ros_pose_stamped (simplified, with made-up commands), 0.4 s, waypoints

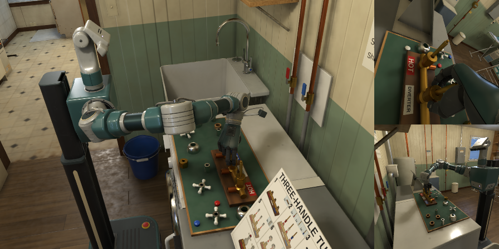R 548 -233 101, 0 0 -100, -47 -88 0, 31, tips 14 22 124, 24 68 125, 6 68 125, -10 43 56, -22 42 51. Base. Camera 296 -1163 903, 8 83 -55, 99 -13 -6
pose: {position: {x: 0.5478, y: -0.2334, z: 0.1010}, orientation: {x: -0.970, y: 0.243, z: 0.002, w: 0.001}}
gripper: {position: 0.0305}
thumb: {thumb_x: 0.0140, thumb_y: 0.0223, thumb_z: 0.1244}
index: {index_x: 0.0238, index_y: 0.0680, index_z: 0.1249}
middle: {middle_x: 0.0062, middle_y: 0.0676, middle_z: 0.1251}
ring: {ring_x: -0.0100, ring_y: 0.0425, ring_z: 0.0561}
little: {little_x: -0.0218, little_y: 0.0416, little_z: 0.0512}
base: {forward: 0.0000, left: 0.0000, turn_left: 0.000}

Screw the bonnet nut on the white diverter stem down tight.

pose: {position: {x: 0.5472, y: -0.2342, z: 0.1011}, orientation: {x: -0.811, y: 0.585, z: 0.001, w: 0.000}}
gripper: {position: 0.0279}
thumb: {thumb_x: 0.0145, thumb_y: 0.0214, thumb_z: 0.1243}
index: {index_x: 0.0237, index_y: 0.0689, index_z: 0.1249}
middle: {middle_x: 0.0062, middle_y: 0.0687, middle_z: 0.1252}
ring: {ring_x: -0.0099, ring_y: 0.0431, ring_z: 0.0554}
little: {little_x: -0.0213, little_y: 0.0411, little_z: 0.0519}
